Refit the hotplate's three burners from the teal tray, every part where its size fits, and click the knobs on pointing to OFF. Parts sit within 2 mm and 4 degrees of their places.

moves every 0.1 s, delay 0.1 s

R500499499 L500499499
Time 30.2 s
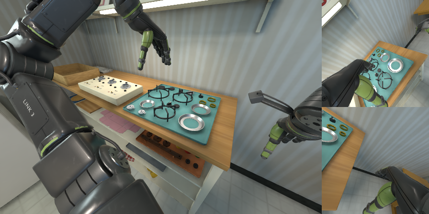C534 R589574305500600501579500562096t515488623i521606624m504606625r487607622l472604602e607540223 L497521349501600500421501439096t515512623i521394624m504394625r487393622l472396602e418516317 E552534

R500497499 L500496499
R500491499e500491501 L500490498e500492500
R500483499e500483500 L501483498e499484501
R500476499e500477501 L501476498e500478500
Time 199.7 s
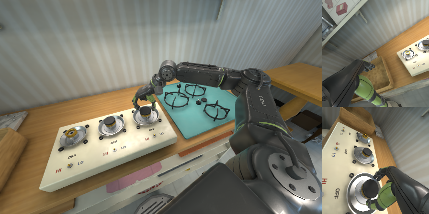C543 R482592350499600500402499520064t515507624i524586625m506587625r490540566l479539560e581550333 L380519241500600501551501414096t515512623i521394624m504394625r487393622l472396602e402513158 E468543

R536494517501531500500
R537495518501533500500
R536497519500533499500
R535497519500533499500e515498489
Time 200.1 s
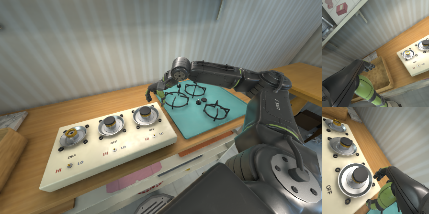C543 R497589357499600501421499561064t515507624i524587625m506587625r490540566l479539560e591550326 L380518241500600501551501414096t515512623i521394624m504394625r487393622l472396602e401513158 E468543

R535498519500533500500e512497490
R536498519500533500500
R536499518500533499500
R535499518500533499500
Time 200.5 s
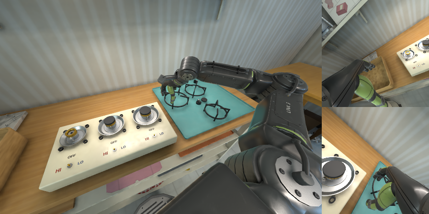C543 R513588366499600501460499592064t515507624i524587625m506587625r490540566l479539560e597549322 L380518241500600501551501414096t515512623i521394624m504394625r487393622l472396602e402513158 E468543

R535499519500533499500
R536499520500533499500
R535500519500533499500
R535501519500533500500
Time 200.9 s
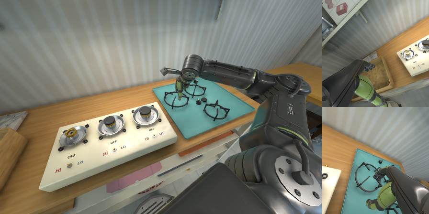C543 R528588374500600501509499600064t515507624i524587625m506587625r490540566l479539560e598550321 L380518241500600501551501414096t515512623i521394624m504394625r487393622l472396602e402513158 E468543

R535502519500533500500
R535504518500533499500e495497504
R535506518500532499500
R535507518500532499500
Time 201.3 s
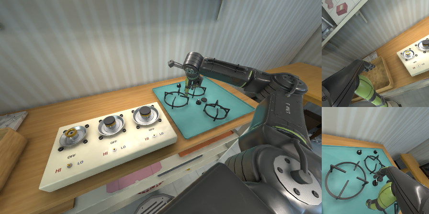C543 R544589382499600500556500583064t515507624i524587625m506587625r490540566l479539560e596549322 L380518241500600501551501414096t515512623i521394624m504394625r487393622l472396602e402513158 E468543

R535510518500533499500
R534512518501533499500
R535515518501533499500
R534518518500532500500
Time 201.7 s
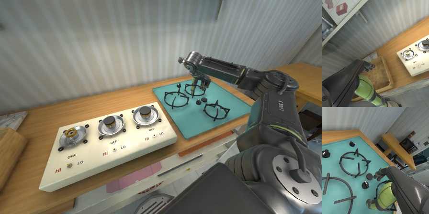C543 R559594390500600500589500546064t515507624i524587625m506587625r490540566l479539560e592550325 L380518241500600501551501414096t515512623i521394624m504394625r487393622l472396602e402513158 E468543

R532520517500532500500
R529521515500530499500e479505513
R524520512501525499500e480504512
R517516508501518499500
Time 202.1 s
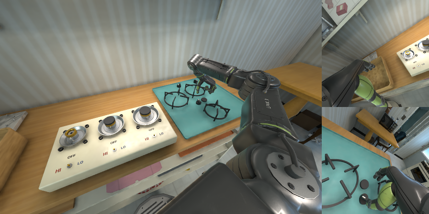C543 R574603397500600499600500499064t515507624i524587625m506587625r490540566l479539560e585553330 L380518241500600501551501414096t515512623i521394624m504394625r487393622l472396602e401513158 E468543

R511513504501511500500
R505508502501505500500
hold
hold
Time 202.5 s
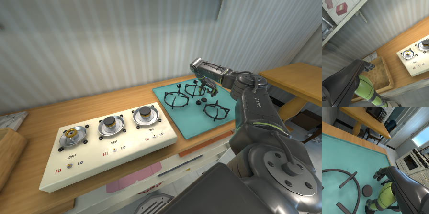C543 R579610400500600500598500480064t515507624i524587625m506587625r490540566l479539560e580555333 L380519241500600501551501414096t515512623i521394624m504394625r487393622l472396602e401514158 E468543

hold
hold
hold
R499499499
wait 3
R499508500t500506500i500494500m500495500
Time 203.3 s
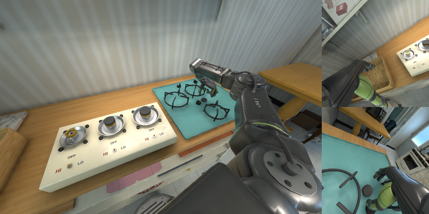C543 R579610400500600500598500480064t515507624i524587625m506587625r490540566l479539560e580555333 L380519241500600501551501414096t515512623i521394624m504394625r487393622l472396602e401513158 E468543

R499516499
R500518499m500495500
R500516499i500499500m500499500
R500512499t501508500i499496500m500496500r500500498l500500499
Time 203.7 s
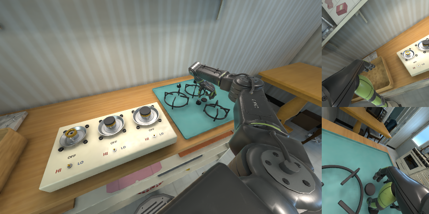C543 R578615400500600500598500480054t515512624i524581625m506582625r490540566l479539560e579557333 L380519241500600501551501414096t515512623i521394624m504394625r487393622l472396602e401513158 E468543

R500508499t500503500i500498500m500498500r500501500l501500500
R500505500t500499500i500500501m500499500r500500501
R500503500i500502500r500500501l500500501
Ri500501500
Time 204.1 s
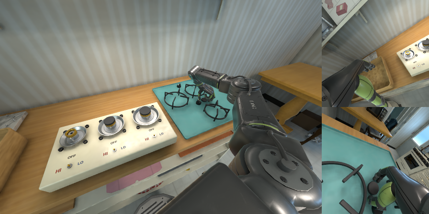C543 R578620400500600500598500480048t515516624i524579625m506580625r490540566l479539559e578559333 L380519241500600501551501414096t515512623i521394624m504394625r487393622l472396602e401513158 E468543

hold
R500499499
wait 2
Rt500505500i500495500m500495500
hold
Rt500505500i500495500m500495500
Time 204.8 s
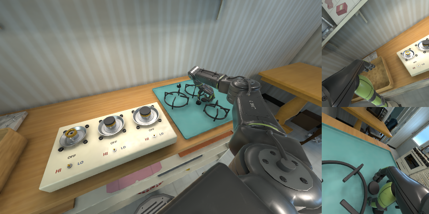C543 R578621400500600500598500480051t515514624i524579625m506580625r490540566l478539560e578559333 L380519241500600501551501414096t515512623i521394624m504394625r487393622l472396602e401513158 E468543

Rt500504500i500495500m500495500
Rt500504500i500495500m500495500
Rt500504500i500495500m500495500
Rt500501500i500495500m500495500
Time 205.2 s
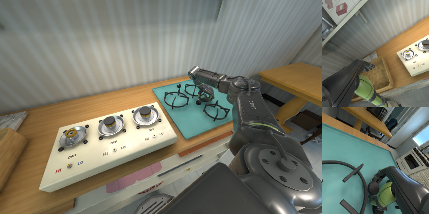C543 R578621400500600500598500480038t515520624i524573626m506573625r490540566l478539560e578559333 L380519241500600501551501414096t515512623i521394624m504394625r487393622l472396602e401513158 E468543

Rt500503499i500498499m500499499
Rt501511498i499496499m500496498r500500498l501501498
Rt501518496i499494498m500494497r500500497
Rt501518497i499493499m500493498l501500497
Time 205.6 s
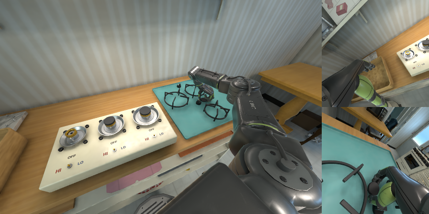C543 R578621400500600500598500480035t515521624i524571625m506571625r490540565l479539559e578559333 L380519241500600501551501414096t515512623i521394624m504394625r487393622l472396602e401513158 E468543

Rt501517496i499491498m500492498r500500497l501500497
Rr500500497
Rr500500497l500500498
Rr500500497l500500498
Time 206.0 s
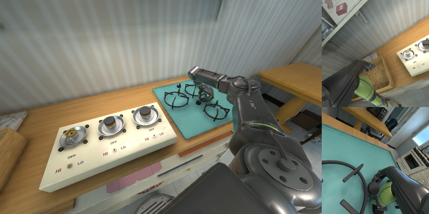C543 R578621400500600500598500480034t515522624i524571625m506571625r490540561l479540556e578559333 L380519241500600501551501414096t515512623i521394624m504394625r487393622l472396602e401513158 E468543

R499494499
R497485498500499500500r500501497l500501498
R489475494500493500500
R477466488500485500500
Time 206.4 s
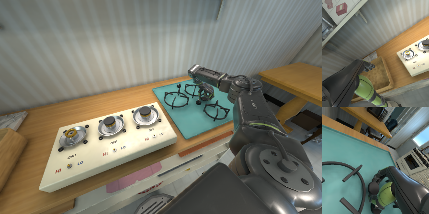C543 R577617399500600500598500482034t515522624i524571625m506571625r491540558l479540553e579558333 L380518241500600501551501414096t515512623i521394624m504394625r487393622l472396602e401513158 E468543

R465462482500479500500r499501498l500501498e516483492 Le500501500
R459463479499476500500
R455467477499475501500
R453471477499474501500r500502499l500501499
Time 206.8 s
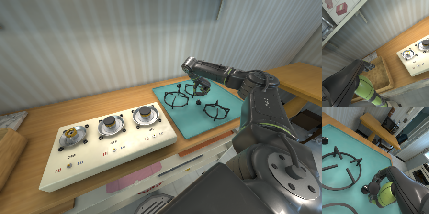C543 R562601392500600500599500514034t515522624i524571625m506571625r490541556l478541551e585552330 L380518241500600501551501414096t515512623i521394624m504394625r487393622l472396602e401513158 E468543

R451476476499474500500
R450480476500474500500
R450483476500474501500e492492504
R448485475499473501500e489486505
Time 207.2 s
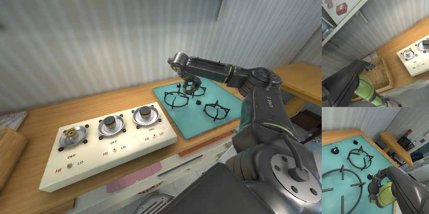C543 R543592383500600501588499547034t515522624i524571625m506571625r490543556l478542551e585549330 L380518241500600500551501414096t515512623i521394624m504394625r487393622l472396602e401513158 E468543

R448488475499473500500e483484507
R449490475499473500500e482487507
R449492475499473501500e481490507
R449494475499474501500
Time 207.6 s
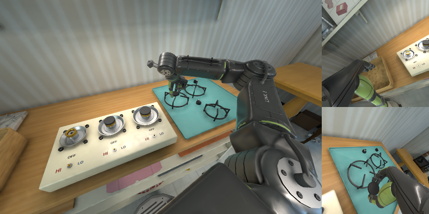C543 R517586371500600500558500582034t515522624i524571625m506571625r490543556l478542551e579543333 L380518241500600501551501414096t515512623i521394624m504394625r487393622l472396602e402513158 E468543

R449495475500473501500
R448496475500473501500
R449497475500473500500
R448499474500473500500e471496507
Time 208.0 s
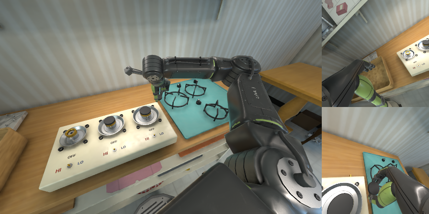C543 R494585360500600500520500598034t515522624i524571625m506571625r490543556l478542551e568541337 L380518241500600501551501414096t515512623i521394624m504394625r487393622l472396602e402513158 E468543

R449499475499474501500e471494505
R449499475499473501500e470496504
R449499475500473501500e469499503
R450500475500473501500e468506503
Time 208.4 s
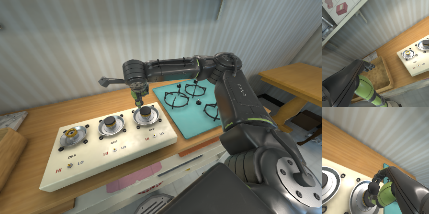C543 R471585349501600500479501598034t515522624i524571625m506571625r490543556l478542551e554539339 L380519241500600501551501414096t515512623i521394624m504394625r487393622l472396602e402513158 E468543

R450500475500473501500e468508502
R449501476500474501500e467505500
R449501475500473501500e464503497
R450501475500473501500e466505496
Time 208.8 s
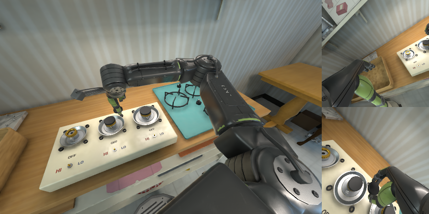C543 R448586338500600500442500581034t515522624i524571625m506571625r490543556l478542551e539541340 L380519241500600501551501414096t515512623i521394624m504394625r487393622l472396602e402513158 E468543

R450501475499473501500e464506494
R450502476499474501500e464507492
R450503476500473501500e461508489
R450504476500473501500e460509486
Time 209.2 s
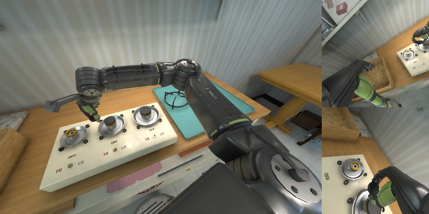C543 R428587329500600499417501556034t515522624i524571625m506571625r490543556l478542551e523543338 L380519241500600501551501414096t515512623i521394624m504394625r487393622l472396602e402513158 E468543

R454503477500476501500
R461503481500480501500
R472504487500485501500
R487506494500492501500
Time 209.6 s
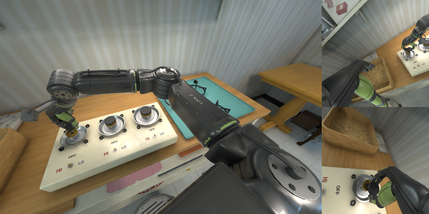C543 R406589318501600500402501519034t515522624i524571625m506571625r490543556l478542551e506547331 L380519241500600501551501414096t515512623i521394624m504394625r487393622l472396602e403513158 E468543

R496506498500497501500
hold
hold
hold
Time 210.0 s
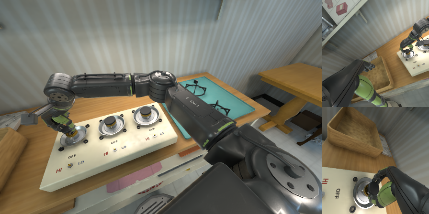C543 R403591317500600500401500514034t515522624i524571625m506571625r490543556l478542551e503550329 L381518241500600501551501414096t515512623i521394624m504394625r487393622l472396602e402513158 E468543

hold
hold
hold
R503498500
hold
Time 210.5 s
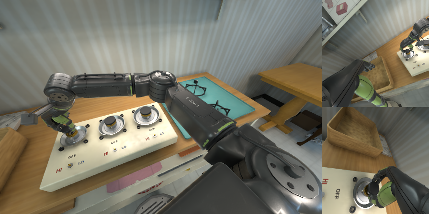C543 R403591317500600500401500514034t515522624i524571625m506571625r490543556l478542551e503550329 L381519241500600501551501414096t515512623i521394624m504394625r487393622l472396602e402513158 E468543

hold
R502499500
hold
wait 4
R501502500500499501500
